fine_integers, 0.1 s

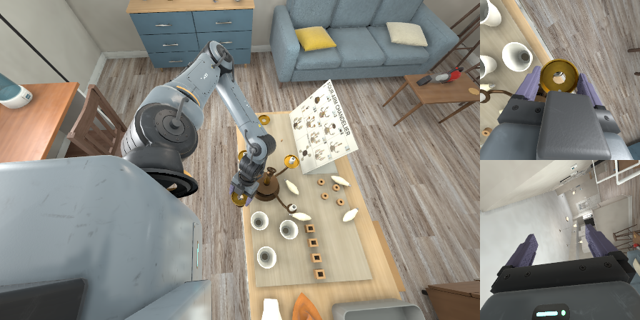R 579 -396 1482, 98 -6 18, 18 24 -95, 94. L 184 261 975, -21 -25 -95, -75 66 -1, 73. Base. Head 85 63. Camera 166 62 1724, 4 44 -89, 100 -9 0
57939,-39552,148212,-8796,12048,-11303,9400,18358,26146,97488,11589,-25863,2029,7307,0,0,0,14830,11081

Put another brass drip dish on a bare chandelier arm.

57933,-39531,148232,-8800,12043,-11294,9400,18179,25261,96587,11587,-25851,2069,6355,-1,-14,1,14814,11082
